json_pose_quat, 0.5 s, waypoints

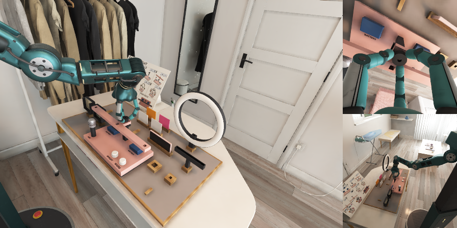R 409 389 167, 1 0 -100, 88 -48 1, 29, tips 0 -22 153, 19 11 153, -21 12 153. Base. Camera 739 -209 595, -18 84 -51, 96 27 11
{"arm": {"position": [0.409, 0.389, 0.167], "rotation": [0.002, 0.861, 0.508, 0.002], "gripper": 0.029, "thumb": [0.000, -0.022, 0.153], "index": [0.019, 0.011, 0.153], "middle": [-0.021, 0.012, 0.153]}, "base": [0.000, 0.000, 0.000]}

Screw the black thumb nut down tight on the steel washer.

{"arm": {"position": [0.409, 0.388, 0.167], "rotation": [0.004, 0.994, 0.105, -0.001], "gripper": 0.007, "thumb": [0.000, -0.005, 0.144], "index": [-0.002, -0.002, 0.140], "middle": [0.002, -0.001, 0.140]}}
